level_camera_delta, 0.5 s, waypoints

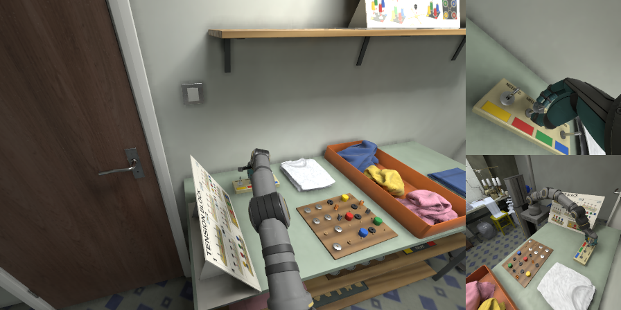R 88 616 727, 0 100 0, -5 0 100, 21, tips 13 23 104, 20 57 105, 5 57 105. Base. Camera 1483, 0 56 83, 100 0 0

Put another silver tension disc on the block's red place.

R500506500500501500486t501510497i499495499m500496498 B500500500
